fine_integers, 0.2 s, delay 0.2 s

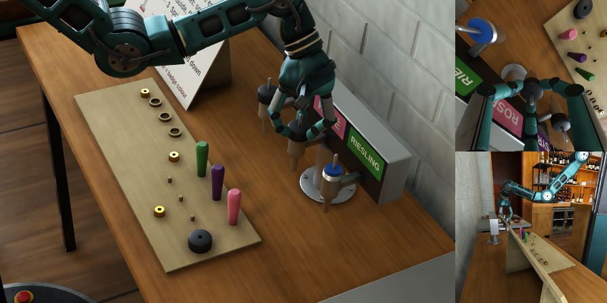R 555 223 179, 0 0 -100, -92 38 0, 33, tips 0 -24 151, 22 13 152, -23 13 152. Base. Camera 709 -799 1010, -20 72 -66, 95 30 4
55530,22312,17853,-17427,26116,70,3341,0,-2369,15122,2179,1258,15153,-2265,1308,15178,0,0,0

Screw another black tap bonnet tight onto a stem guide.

55476,22436,17960,-15562,27267,67,1892,0,872,13157,-1823,-1043,11963,1825,-1087,11894,14,0,2
